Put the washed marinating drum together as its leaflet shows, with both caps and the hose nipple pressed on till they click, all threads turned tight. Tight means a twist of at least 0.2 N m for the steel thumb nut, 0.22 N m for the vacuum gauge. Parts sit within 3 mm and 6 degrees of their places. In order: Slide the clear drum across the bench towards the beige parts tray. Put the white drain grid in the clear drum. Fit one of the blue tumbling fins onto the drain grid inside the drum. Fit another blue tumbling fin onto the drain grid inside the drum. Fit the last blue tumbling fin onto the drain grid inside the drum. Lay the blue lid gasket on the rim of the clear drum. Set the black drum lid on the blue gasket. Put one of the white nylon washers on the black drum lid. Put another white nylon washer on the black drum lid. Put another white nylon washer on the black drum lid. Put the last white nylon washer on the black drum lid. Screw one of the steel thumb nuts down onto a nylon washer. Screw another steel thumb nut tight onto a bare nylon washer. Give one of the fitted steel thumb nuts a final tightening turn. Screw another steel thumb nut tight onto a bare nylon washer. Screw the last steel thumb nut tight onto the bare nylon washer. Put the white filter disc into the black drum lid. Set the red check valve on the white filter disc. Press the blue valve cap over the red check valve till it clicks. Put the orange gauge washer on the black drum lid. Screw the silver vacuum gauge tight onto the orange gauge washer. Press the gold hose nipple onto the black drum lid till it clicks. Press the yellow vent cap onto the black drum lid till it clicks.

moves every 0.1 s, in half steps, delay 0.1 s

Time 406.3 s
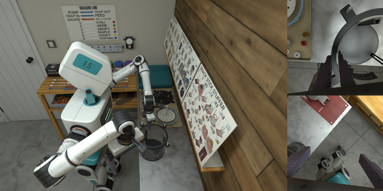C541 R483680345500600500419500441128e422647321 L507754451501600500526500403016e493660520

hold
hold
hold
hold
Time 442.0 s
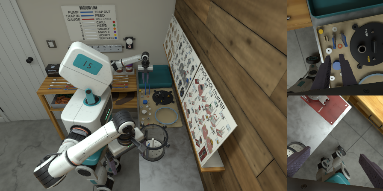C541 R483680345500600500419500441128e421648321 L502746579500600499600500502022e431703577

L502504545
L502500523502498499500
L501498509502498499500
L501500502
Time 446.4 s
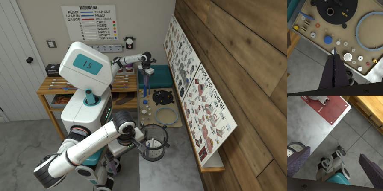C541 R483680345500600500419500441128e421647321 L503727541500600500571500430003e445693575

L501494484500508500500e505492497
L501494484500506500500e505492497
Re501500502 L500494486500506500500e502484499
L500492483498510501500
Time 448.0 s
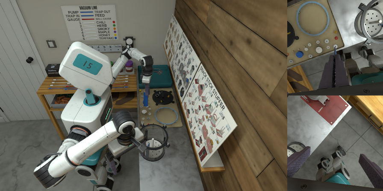C541 R483680345500600500419500441128e421647321 L505705484500600501478501402003e471655549

L503496397497552500500e544478423
L503504397497554500500e543486418
L503510397500554500500e541492415
L503512400499550498500e538498415
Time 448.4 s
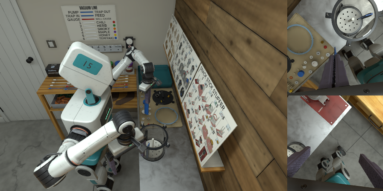C541 R483680345500600500419500441128e421647321 L505704461500600500441500420003e481650531

L502522413497542500500e531506429
L501536436497534500500e525512448
L504548463497520500500e520516473
L502556486499508498500
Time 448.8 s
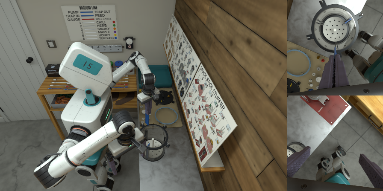C541 R483680345500600500419500441128e421648321 L506709442500600500417500444003e488651515

L500552497
L498538501
L500520500
L500508500
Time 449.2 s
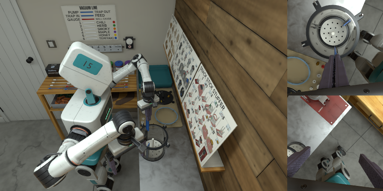C541 R483680345500600500419500441128e421647321 L506720440501600500415500447003e491655514

hold
hold
L498506504
L496512505
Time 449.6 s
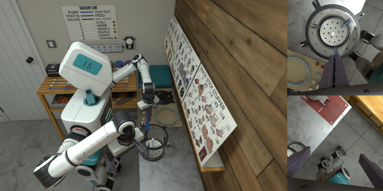C541 R483680345500600500419500441128e421647321 L506721440500600500415500447003e492655514

L498510504
L500502503
hold
hold
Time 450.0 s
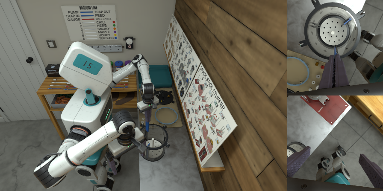C541 R483680345500600500419500441128e421647321 L506723441500600500416500446003e492656516

L500500500
L500504500
L500508500
L500512500
L500510500
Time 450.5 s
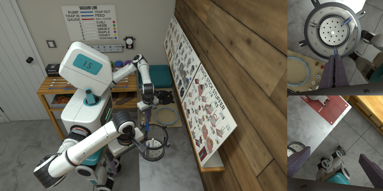C541 R483680345500600500419500441128e421647321 L505723441500600500416500446003e492656516

L500506500
hold
hold
hold
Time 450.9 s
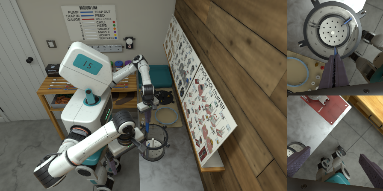C541 R483680345500600500419500441128e421647321 L506725441500600500416500446003e493657516

L500526500
L500554500e509516499
L500568500e512520499
L500568500e515524497
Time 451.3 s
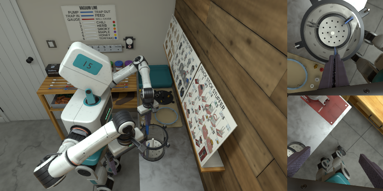C541 R483680345500600500419500441128e421648321 L506733441500600500416500446003e494659516

L500570500e515528497
L498566501e514528495
L498554501e511522495
L500540500
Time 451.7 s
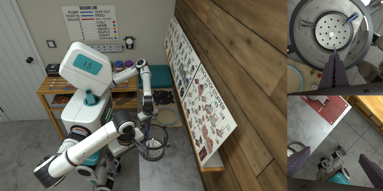C541 R483680345500600500419500441128e421648321 L505748441501600500416500446003e497664515

L498526501
L498518501
hold
hold
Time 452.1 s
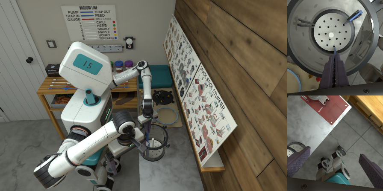C541 R483680345500600500419500441128e421647321 L505753441501600500416500446003e498667514

L500500500
hold
L498500501501500502513
hold
L500500500500500500500
hold
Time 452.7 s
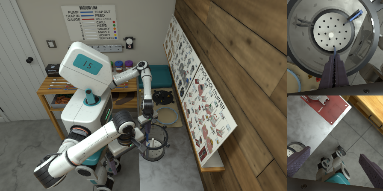C541 R484680345500600500419500441128e421647321 L505753441500600500416500446003e498668514

hold
hold
L500500500
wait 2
L500470500
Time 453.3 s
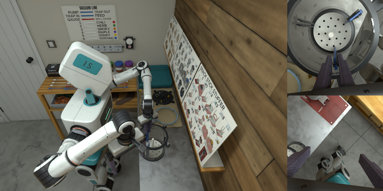C541 R483680345500600500419500441128e421647321 L505753441500600500416500446016e498668514

L501438502
L501422509500496500500
L501424522500488500506e476464524
L502446555500472500500e470472551
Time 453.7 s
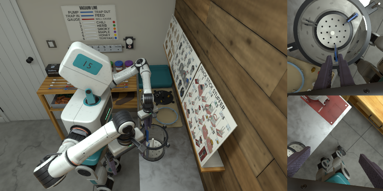C541 R483680345500600500419500441128e421647321 L506740443500600500417500444016e496664516

L503474588501456502500e465488579
L503492605501446502500e460500592
L503498608501444502500e454508594
L504502607500444500500e450516592
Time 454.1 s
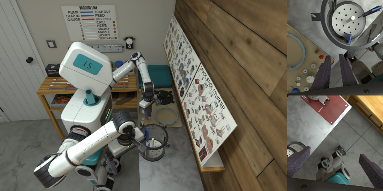C541 R483680345500600500419500441128e421648321 L506734462500600499441500419022e488660532

L504504607500444500500e446522587
L503506608501444502500e443528579
L503506608503446500500e441536573
L506508609503446500500e440540567
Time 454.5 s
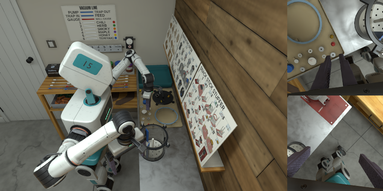C541 R483680345500600500419500441128e421648321 L507735486500600499480499402022e476665552

L506510609501444502500
L506510609503444500500
L506512609503444500500
L506512609503444500500
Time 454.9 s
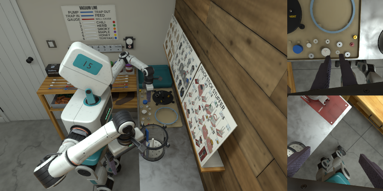C541 R483680345500600500419500441128e421648321 L508737509500600499522499403022e462676566

L506512609503444500500
L506512609503444500500
L506512609503446500500
L505512611503446500500
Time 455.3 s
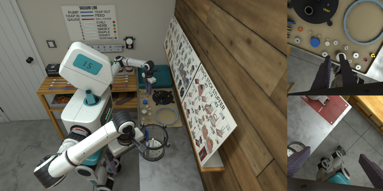C541 R483680345500600500419500441128e421648321 L509740533500600499561499421022e449689574

L505512611503444500500
L506514609503444500500
L506512609503444500500
L507512610503444500500
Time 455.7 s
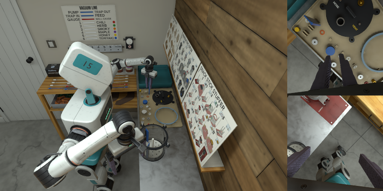C541 R483680345500600500419500441128e421648321 L509743557500600498588499453022e441698576

L506512609503446500500
L504510600503450500500
L505508587504456499500
L506506567504468499500
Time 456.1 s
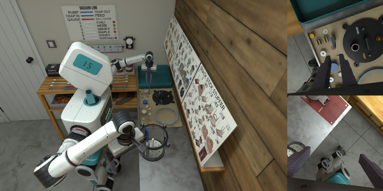C541 R483680345500600500419500441128e421648321 L510746579500600498600500491022e438700576

L505504545503478500500
L504500524
hold
L501498502502500499500
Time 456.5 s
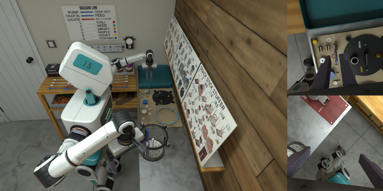C541 R483680345500600500419500441128e421648321 L511747587499600499600501505022e439699576

L500500500
L500502500
L500516500
L500532500
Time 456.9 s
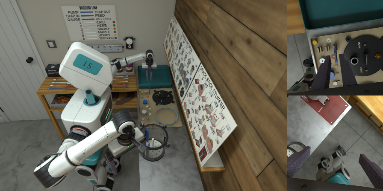C541 R483680345500600500419500441128e421648321 L511747587500600500600500505022e439699576

L500538500
Re500500500 L501538502e493514500
L501532502
L500522500502502499500
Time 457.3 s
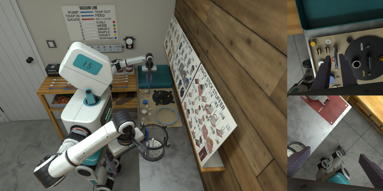C541 R483680345500600500419500441128e421648321 L511755588500600500600500505022e438701576

L498514501
L500504500
hold
L500500500500500500478
L500500500
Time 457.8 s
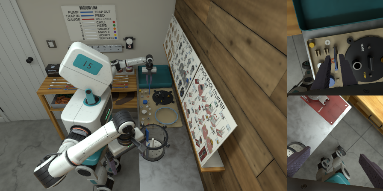C541 R483680345500600500419500441128e421648321 L511758588500600501600500504022e437702577

hold
hold
hold
hold
hold
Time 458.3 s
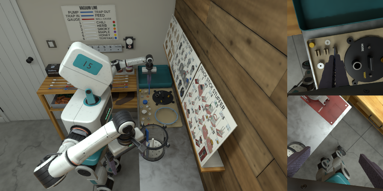C541 R483680345500600500419500441128e421648321 L511758587500600501600500504003e437702577

hold
L500470500
L500442497500498500500
L504430478500494500500
L507432454498488501500
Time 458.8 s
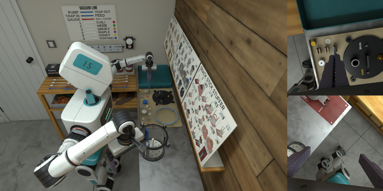C541 R483680345500600500419500441128e421648321 L511750587500600500600500506003e438701576

L508444428498480501500
L510458410500474500500
L510466403500472500500
L510468400498472501500
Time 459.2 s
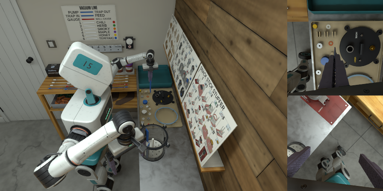C541 R483680345500600500419500441128e421648321 L513738570501600501598499522003e442697576

L510466400498472501500
L510466400497472500500
L510468400497472500500e534458486
L510468400497472500500
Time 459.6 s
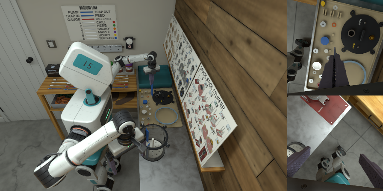C541 R483680345500600500419500441128e421648321 L515730548500600501591499542003e448690574

L513466400497472500500
L513468400498472501500
L510466400498472501500
L510466400497472500500
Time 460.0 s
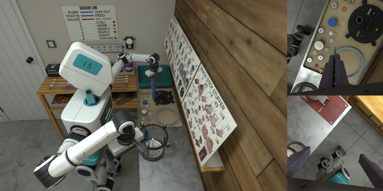C541 R483680345500600500419500441128e421648321 L518723526500600501580500561003e458679569

L511466401499472498500e545448456
L511466401499472498500e543446450
L511468401497472500500e541446444
L513468400497470500500
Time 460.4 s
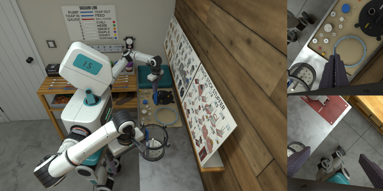C541 R483680345500600500419500441128e421647321 L520716504500600501565499576003e469667559

L512470399500470500500
L510474400500472500500
L512478399499472498500
L512482399499472498500e528464422
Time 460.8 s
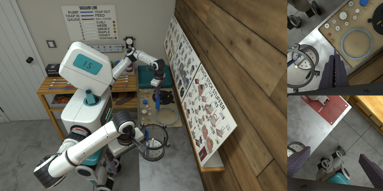C541 R483680345500600500419500441128e421647321 L522709482499600501546499589003e479657543

L511486397499470498500e525466417
L512488396499470498500e522474413
L511494397497472500500e522482409
L511498397497472500500e519488409
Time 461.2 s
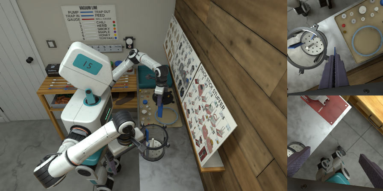C541 R483680345500600500419500441128e421647321 L525706459500600501525499597003e485650524

L513500398499470498500
L512502399499470498500
L508514414499476498500
L507528434499482498500
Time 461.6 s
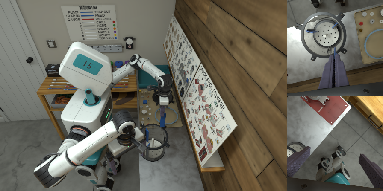C541 R483680345500600500419500441128e421647321 L527707436500600501503499600003e489648502

L506546464499490498500
L502556486500496500500
L500550497
L500536500
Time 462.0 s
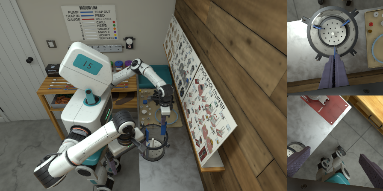C541 R483680345500600500419500441128e421648321 L528717429500600501496499600003e491652494

L500520500
hold
hold
hold
L503506500
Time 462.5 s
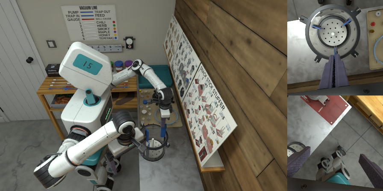C541 R483680345500600500419500441128e421648321 L528721429500600501496499600003e492654494

L506512498
L506510498
hold
L500500500499500498500
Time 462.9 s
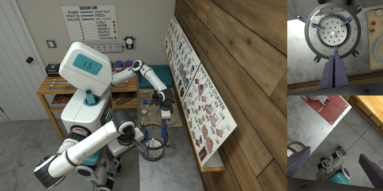C541 R483680345500600500419500441128e421648321 L529723429499600501496499600003e493655494

hold
hold
hold
L500504500
